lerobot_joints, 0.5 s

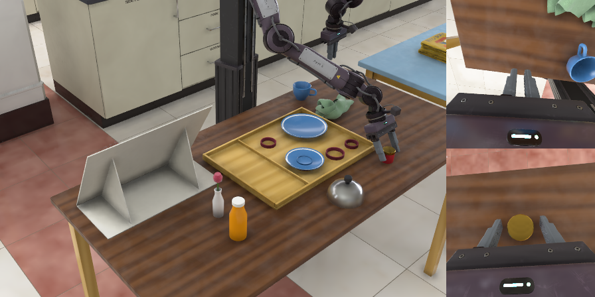R joints 27 8 -44 46 3 -42 54, 617 -155 33, 51 -12 -85, -24 -97 0, 68. L joints -3 57 -44 125 -76 -57 119, 206 228 144, 0 8 -100, -23 -97 -8, 12. Torso joints 926. Base. Camera 1028 -1697 1062, -48 68 -56, 82 58 -1
{"right_j1.pos": 26.9, "right_j2.pos": 8.4, "right_j3.pos": -43.6, "right_j4.pos": 45.8, "right_j5.pos": 2.5, "right_j6.pos": -41.8, "right_j7.pos": 54.3, "right_grip.pos": 62, "left_j1.pos": -3.4, "left_j2.pos": 57.1, "left_j3.pos": -44.0, "left_j4.pos": 125.0, "left_j5.pos": -75.6, "left_j6.pos": -56.9, "left_j7.pos": 118.6, "left_grip.pos": 11, "t1.pos": 925.7, "forward.pos": 0.0, "left.pos": 0.0, "turn_left.pos": 0.0}

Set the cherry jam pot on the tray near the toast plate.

{"right_j1.pos": 27.1, "right_j2.pos": 8.2, "right_j3.pos": -43.6, "right_j4.pos": 45.4, "right_j5.pos": 2.5, "right_j6.pos": -41.9, "right_j7.pos": 54.3, "right_grip.pos": 9, "left_j1.pos": -3.4, "left_j2.pos": 57.1, "left_j3.pos": -44.0, "left_j4.pos": 125.0, "left_j5.pos": -75.7, "left_j6.pos": -56.8, "left_j7.pos": 118.7, "left_grip.pos": 11, "t1.pos": 925.7, "forward.pos": 0.0, "left.pos": 0.0, "turn_left.pos": 0.0}
